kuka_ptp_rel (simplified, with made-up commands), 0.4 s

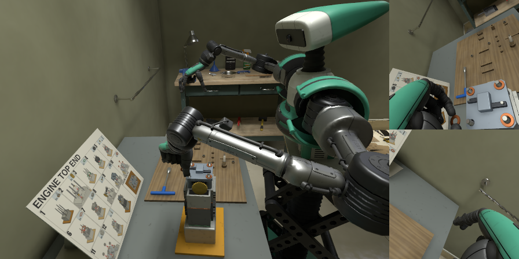R joints 93 68 -68 113 77 -78 35, 507 -245 321, 0 1 -100, 98 17 1, 96, tips 15 -13 123, 23 104 125, 6 106 125, -10 40 66, -22 39 59. L joints 101 95 -87 113 118 -69 -42, 404 335 261, 1 -3 -100, -53 85 -3, 5, tips 18 -32 107, 18 -60 108, 6 -44 65, -10 -42 58, -22 -41 53. Torso joints 279. Base. Camera 241 828 646, 22 -87 -44, -97 -22 -4

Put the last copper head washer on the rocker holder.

L: PTP_REL {A1 -0.61, A2 2.20, A3 0.09, A4 3.47, A5 -1.13, A6 0.46, A7 1.14}
L: GRIP(0.0)
